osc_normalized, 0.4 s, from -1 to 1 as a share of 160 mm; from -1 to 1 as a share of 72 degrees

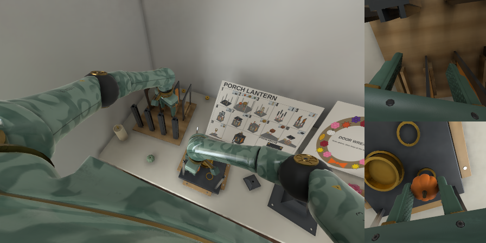R 331 71 57, 1 0 -100, -99 12 -1, 37. L 538 305 115, 0 0 -100, 34 94 -1, 68. Base. Head 24 55. Camera 92 29 755, 52 23 -82, 40 -92 0

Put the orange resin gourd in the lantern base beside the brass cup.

[-0.004, 0.010, -0.063, -0.007, -0.002, 0.000, 0.56, 0.000, 0.000, 0.000, 0.000, 0.000, 0.000, -0.25, 0.000, 0.000, 0.000, 0.000, 0.000]
